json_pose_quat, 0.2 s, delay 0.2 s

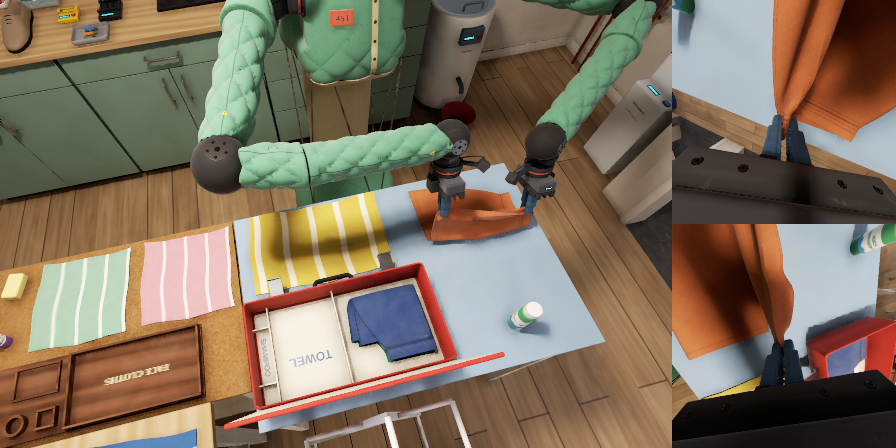R 675 104 971, 35 0 -94, 94 0 35, 4. L 690 358 906, 35 0 -94, -94 0 -35, 8. Base. Camera 1119 -261 1836, -48 9 -87, 23 97 -3
{"right": {"position": [0.675, 0.104, 0.971], "rotation": [0.126, 0.696, 0.695, 0.128], "gripper": 0.004}, "left": {"position": [0.690, 0.358, 0.906], "rotation": [0.127, -0.696, 0.696, -0.126], "gripper": 0.008}, "base": [0.000, 0.000, 0.000]}

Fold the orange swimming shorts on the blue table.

{"right": {"position": [0.619, 0.104, 0.953], "rotation": [0.172, 0.686, 0.686, 0.172], "gripper": 0.000}, "left": {"position": [0.662, 0.359, 0.898], "rotation": [0.173, -0.685, 0.686, -0.174], "gripper": 0.007}}
